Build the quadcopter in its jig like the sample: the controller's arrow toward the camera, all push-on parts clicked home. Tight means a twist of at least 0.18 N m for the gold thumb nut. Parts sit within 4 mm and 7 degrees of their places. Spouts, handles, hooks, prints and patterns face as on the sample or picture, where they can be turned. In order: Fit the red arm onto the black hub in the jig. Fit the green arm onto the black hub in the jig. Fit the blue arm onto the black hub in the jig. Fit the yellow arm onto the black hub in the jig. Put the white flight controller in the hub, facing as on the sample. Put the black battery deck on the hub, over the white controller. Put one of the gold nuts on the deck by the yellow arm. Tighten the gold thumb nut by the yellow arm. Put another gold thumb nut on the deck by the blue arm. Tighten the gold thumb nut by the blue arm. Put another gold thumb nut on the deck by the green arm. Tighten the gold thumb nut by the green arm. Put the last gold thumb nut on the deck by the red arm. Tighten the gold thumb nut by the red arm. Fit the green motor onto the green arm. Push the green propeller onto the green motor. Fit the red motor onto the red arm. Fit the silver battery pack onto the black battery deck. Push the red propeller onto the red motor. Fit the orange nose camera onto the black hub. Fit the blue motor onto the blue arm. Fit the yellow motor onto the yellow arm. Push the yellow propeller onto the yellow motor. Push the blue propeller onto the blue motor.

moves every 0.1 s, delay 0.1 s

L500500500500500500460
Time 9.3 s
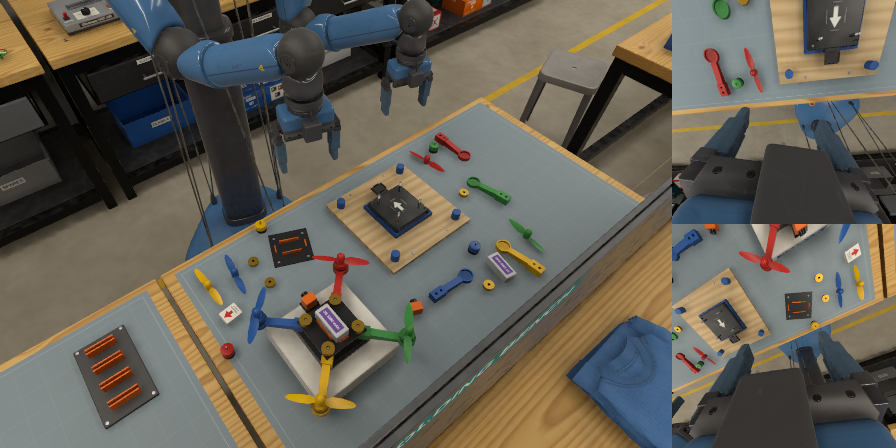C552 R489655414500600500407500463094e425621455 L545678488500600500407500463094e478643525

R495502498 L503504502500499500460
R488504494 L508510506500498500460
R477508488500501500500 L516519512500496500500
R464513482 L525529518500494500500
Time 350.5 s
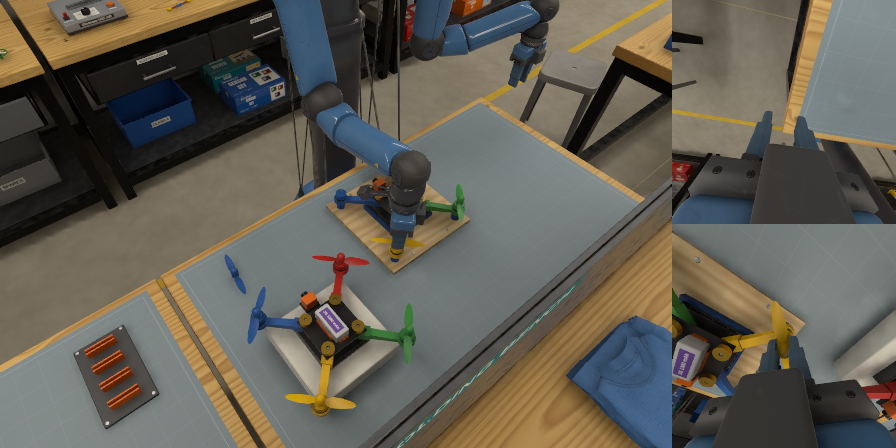C552 R539711405500600500488500401017e494662471 L643705556500600500422500438033e566667548

R500503500
hold
hold
R500504500
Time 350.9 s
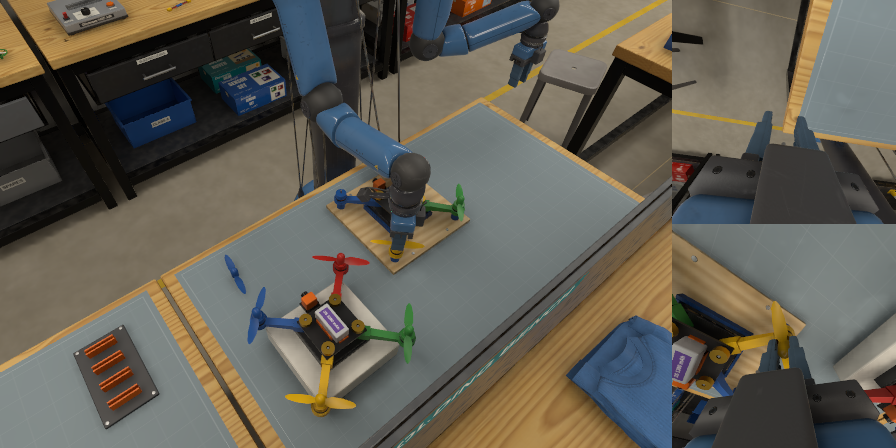C552 R539712405500600500489500401017e494662471 L642705556500600500422500438033e566667548

R500507500
R500510500
R499513500
R499513501
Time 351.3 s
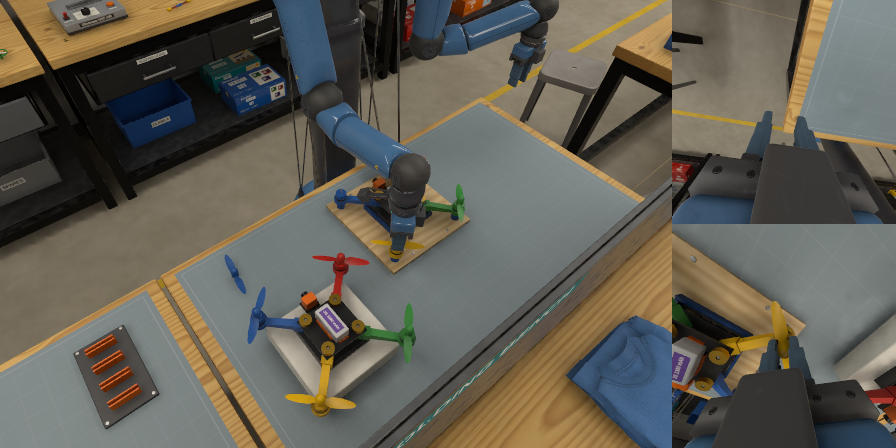C552 R539712405500600500489500401017e495661471 L642705556500600500422500438033e566667548

R499512501
R499507501
R499501501
R499500501
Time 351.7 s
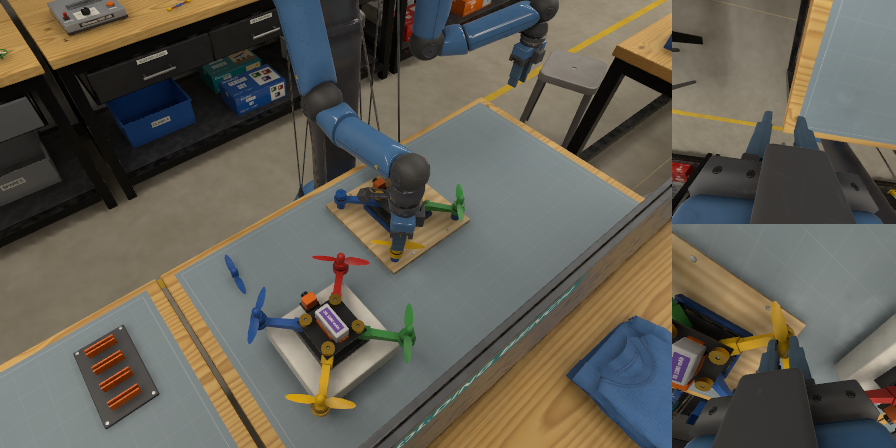C552 R539712405500600500489500401017e494662471 L642705556500600500422500438033e566668548

hold
hold
R500500500500500500523
hold
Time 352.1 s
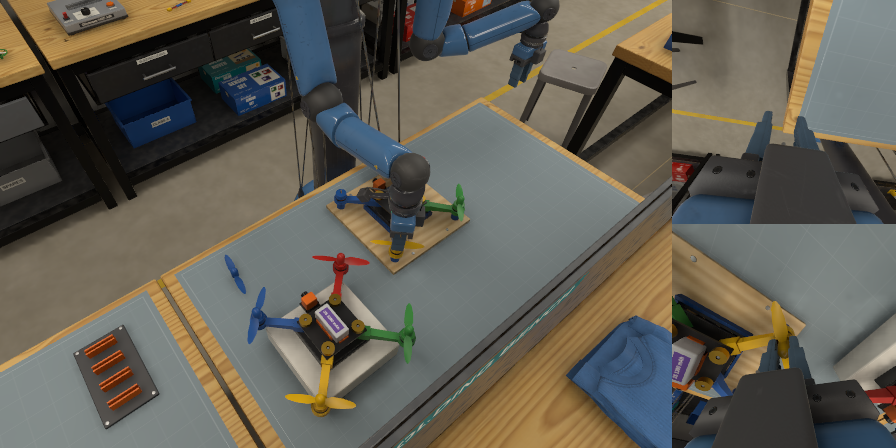C552 R539712405500600500489500401017e494662471 L643705556500600500422500438033e566668548

hold
hold
hold
hold
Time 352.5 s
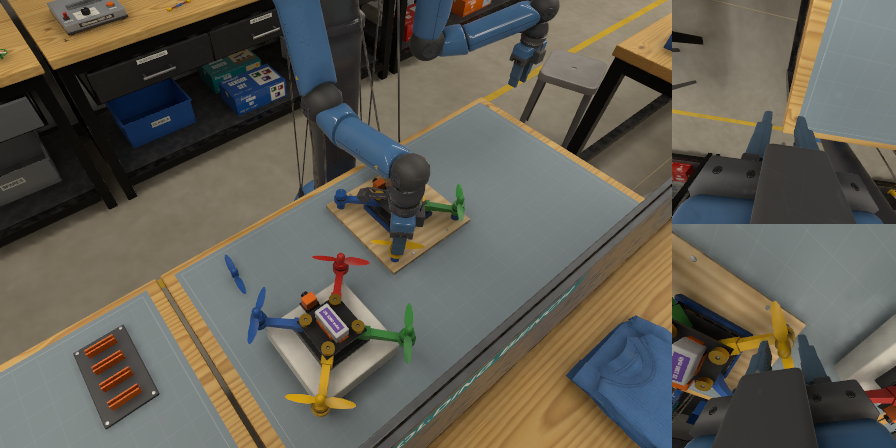C552 R539712405500600500489500401040e494662471 L643705556500600500422500438033e566667548

R500498500
R500490500
R497482501500501500500
R483478503500505500500
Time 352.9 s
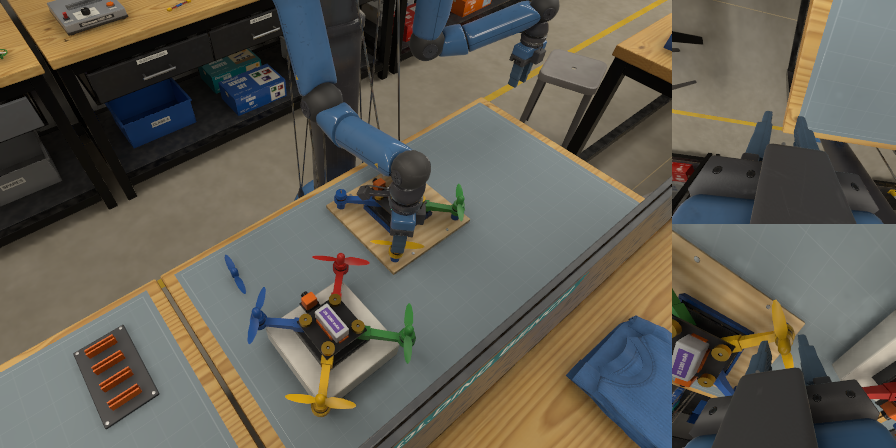C552 R538708405500600500488500401040e494662471 L643705556500600500422500438033e566667548

R467479506500509500500
R455487509500512500500
R448495508500513500500
R446500504500514500500
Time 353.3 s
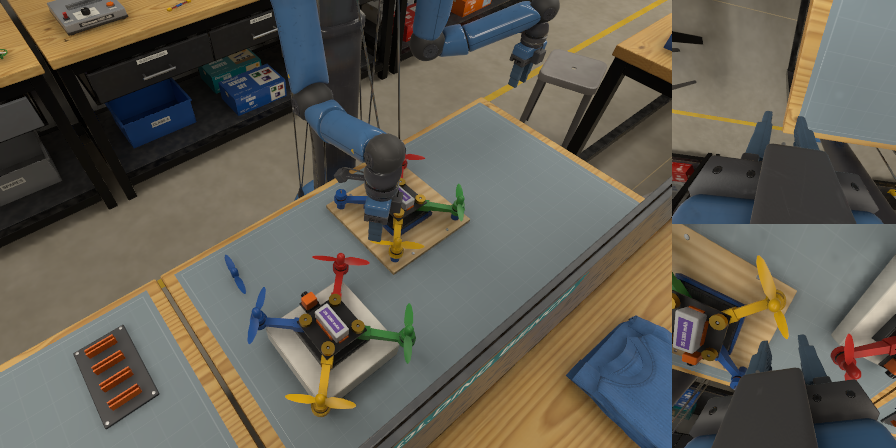C552 R520702408500600499472500404040e486665478 L642705556500600500422500438033e566667548

R446501499500515500500
R446501494500515501500
R447500489500515501500
R448500486500515501500
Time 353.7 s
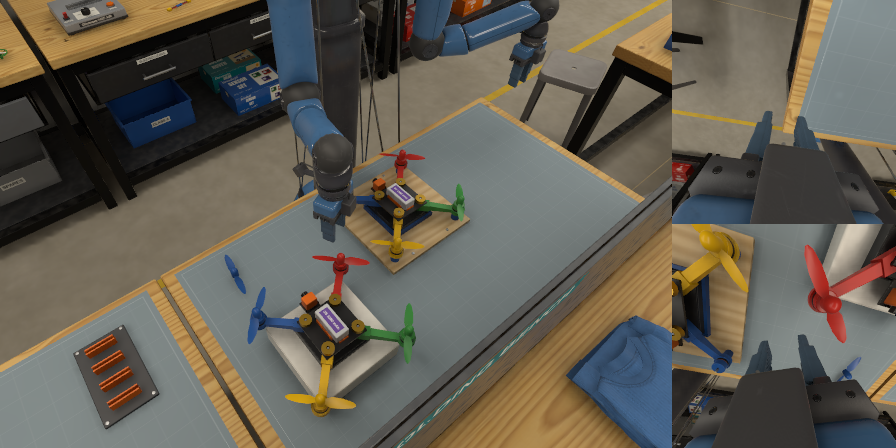C552 R496702405501600499450500413040e480666481 L643705556500600500422500438033e566667548

R448500484500514501500
R448501484500514500500
R447500485500515500500
R446500487500515501500
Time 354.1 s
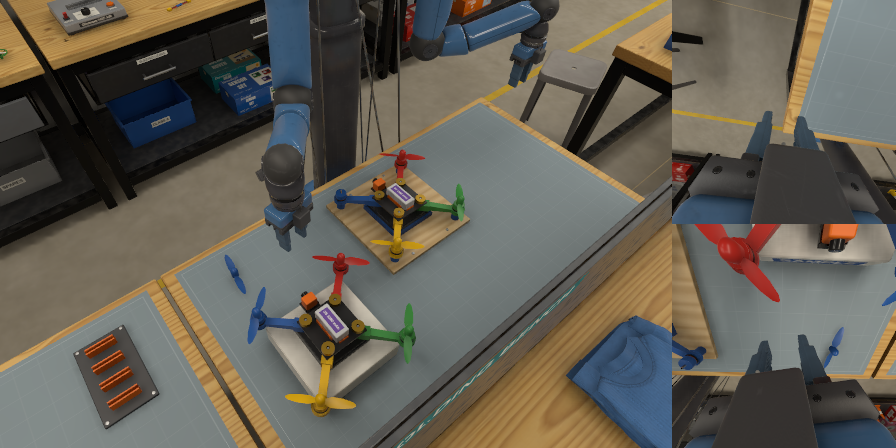C552 R473702398501600500432500426040e475665476 L642705556500600500422500438033e566667548

R447501489500515501500
R448505492500514501500
R452511494501513501500
R463523496501510501500
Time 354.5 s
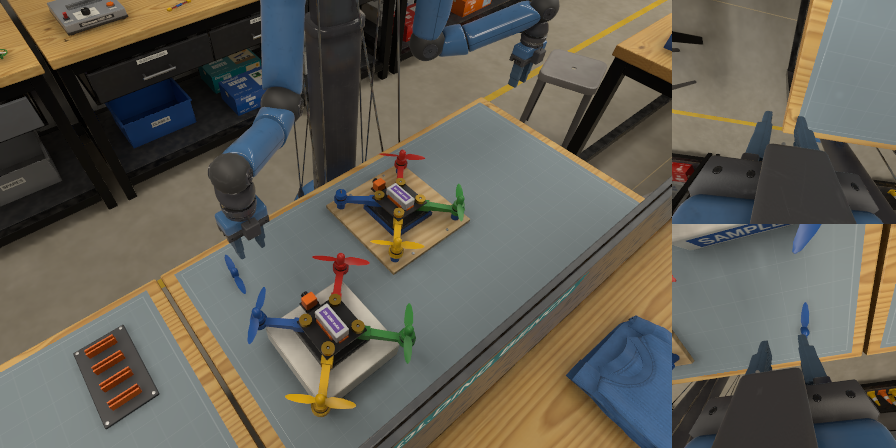C552 R451705394500600500418500443040e469663470 L642705556500600500422500438033e566667548

R475533497500507500500
R487531498499504500500
R495523499
R499512500500500501500
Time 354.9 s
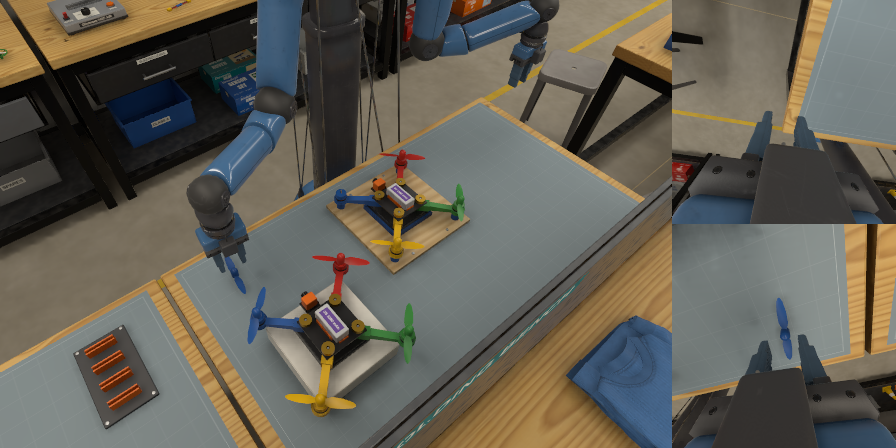C552 R443717393501600500414501449040e467663469 L642705556500600500422500438033e566667548

hold
R501500500
hold
hold
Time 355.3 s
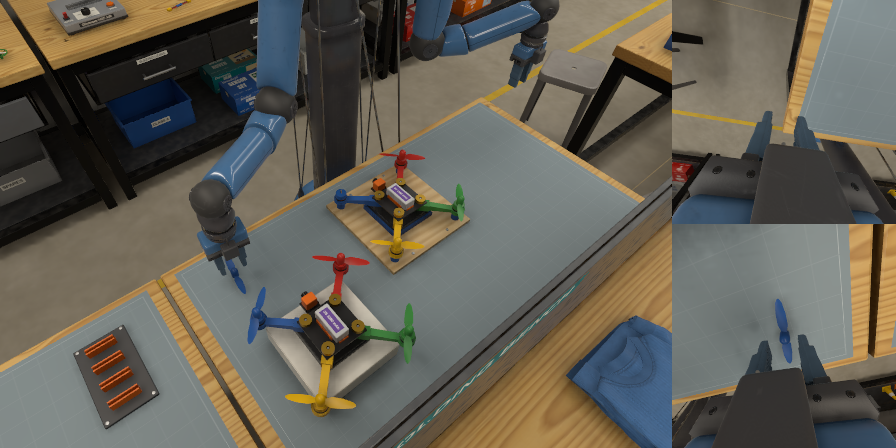C552 R443718393500600500414500449040e467663470 L642705556500600500422500438033e566667548

hold
R499505501
R498511502500501500500
R498516503
R498518502
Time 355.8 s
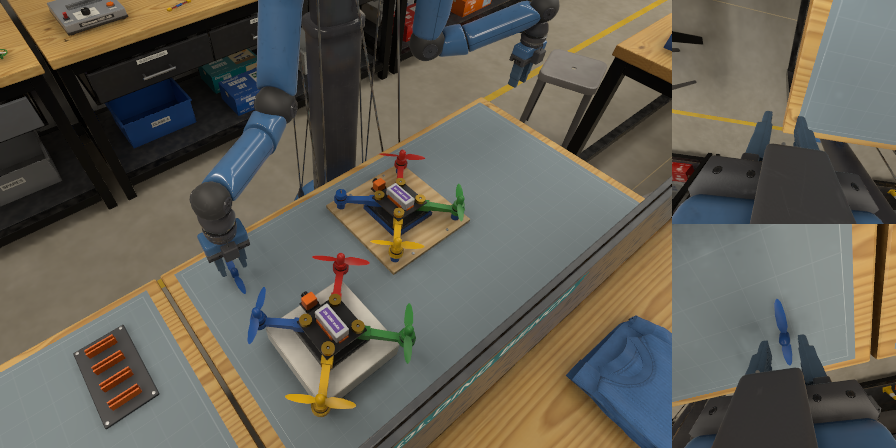C552 R443722394500600500414500449040e467663470 L642705556500600500422500438033e566667548

R499516501
R500512501
R500506501
hold
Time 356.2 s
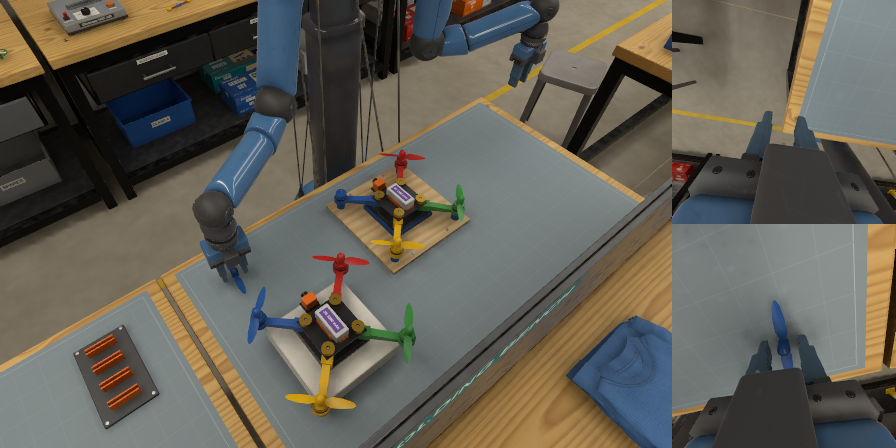C552 R443728395500600501414500449040e467663470 L642705556500600500422500438033e566667548

R500500500
hold
R500500500499500500460
hold
hold
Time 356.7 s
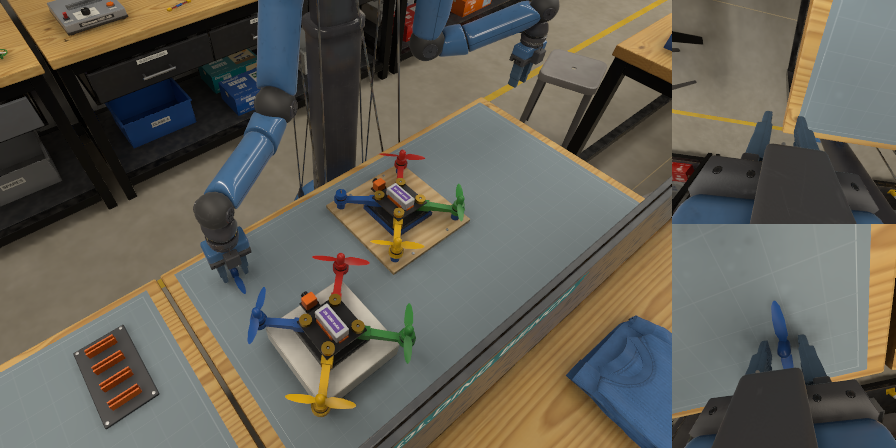C552 R443728395500600500414500449040e467663471 L642705556500600500422500438033e566667548

R500499500
hold
hold
hold
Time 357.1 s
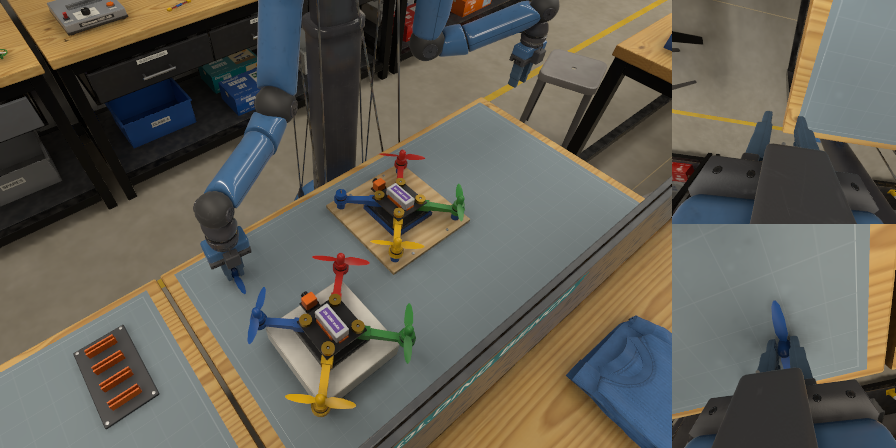C552 R443728395500600500414500449017e467663471 L642705556500600500422500438033e566667548

hold
R500498500
R500491500
R501482501
R505469505501502500500
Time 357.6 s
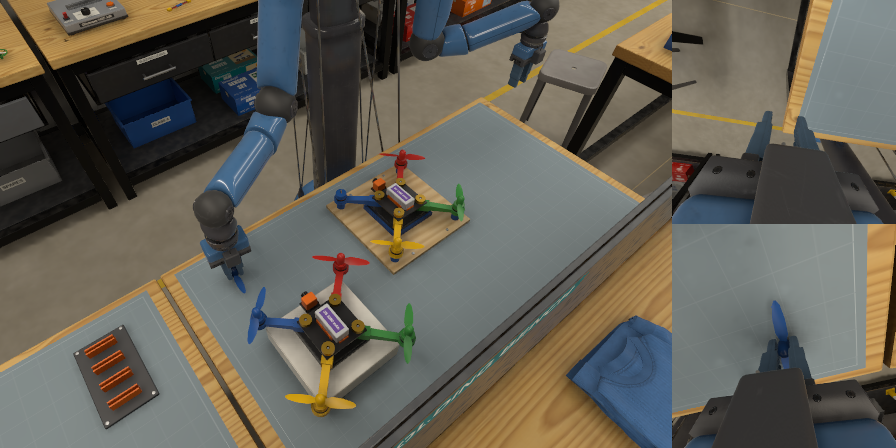C552 R443725394500600499414500449017e467663471 L642705556500600500422500438033e566667548

R511459509501503500500
R521460516500506500500
R529467523500508500500
R535476528501510499500
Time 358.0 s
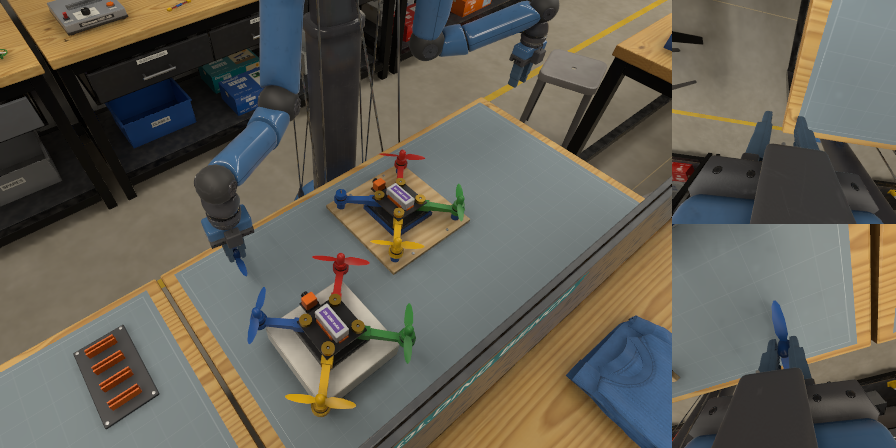C552 R449709400499600499410499456017e471665478 L642705556500600500422500438033e566667548

R538484530501511499500
R540492531500511500500
R541497532500511500500
R541499533501512499500
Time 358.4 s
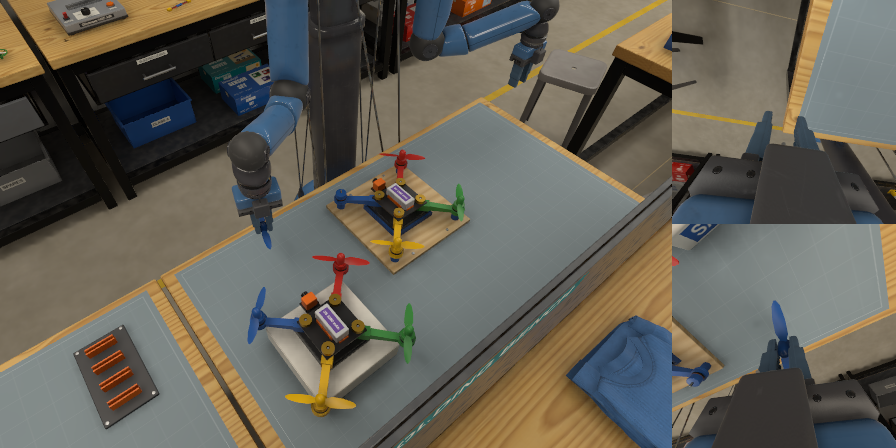C552 R466703413499600499404499471017e476667492 L642705556500600500422500438033e566667548

R541500533501512499500
R541501532500511499500
R540501532500511499500
R540502532500511499500
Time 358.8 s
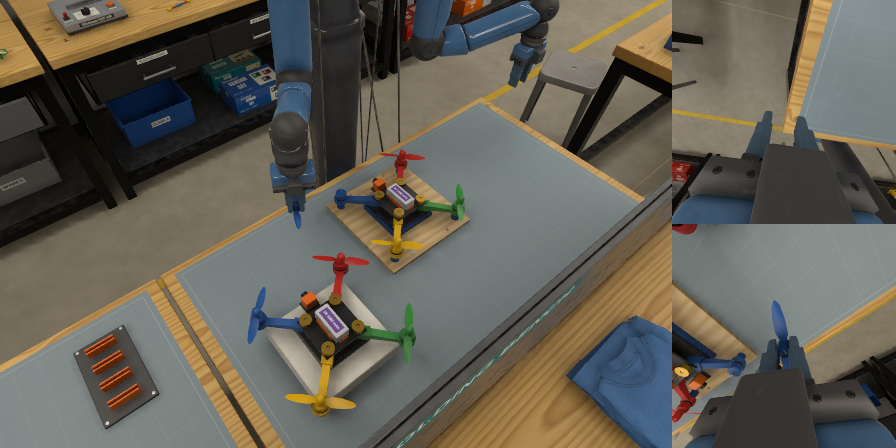C552 R483703428499600500401499488017e475667506 L643705556500600500422500438033e566667548

R539503531500511499500
R537505530500511499500
R535506527501510499500
R526509520501507499500
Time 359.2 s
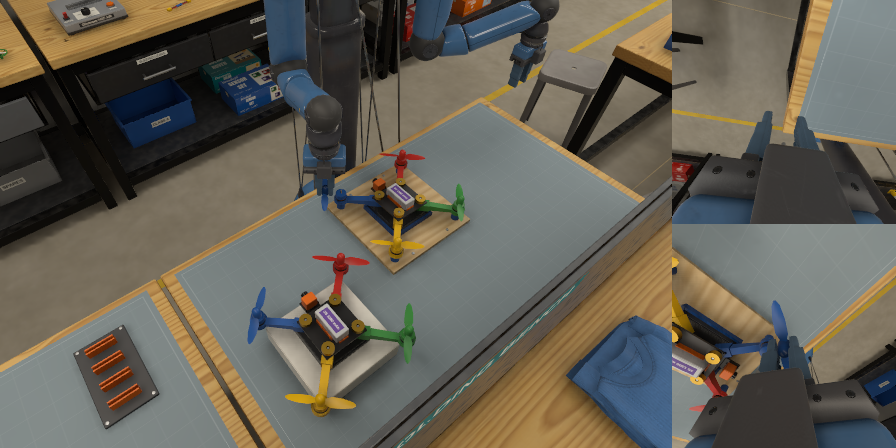C552 R500704442499600499400499504017e469666513 L642705556500600500422500438033e566667548

R516510513500505499500
R508507506
hold
hold
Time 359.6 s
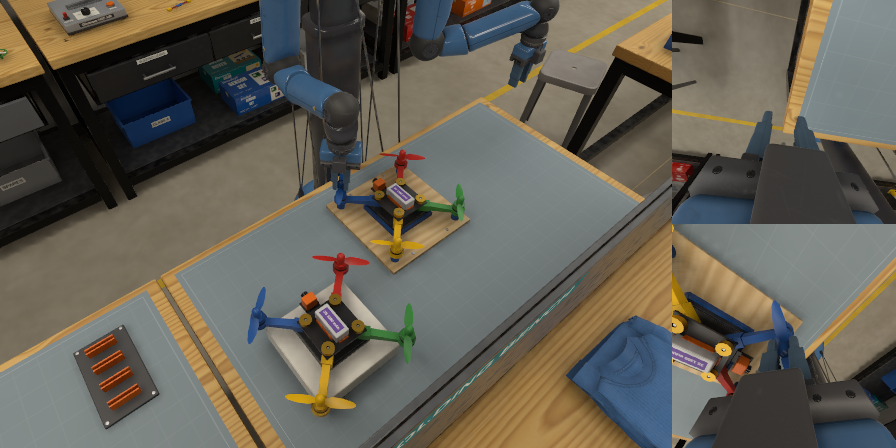C552 R506707447500600499401500510017e467666515 L642705556500600500422500438033e566667548

hold
R500501500
R500503501
R500505501501501501500
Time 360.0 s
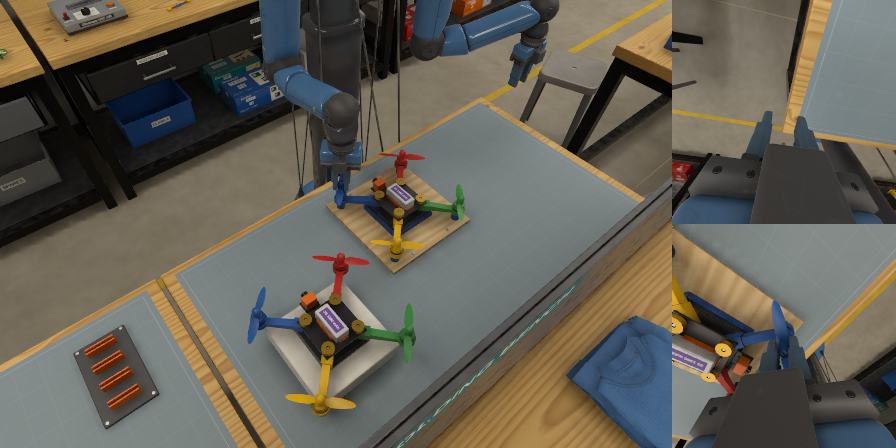C552 R506708447500600500401500510017e466666515 L643705556500600500422500438033e566667548

R500505500
R500504500500500500500
R500504500
R500505500
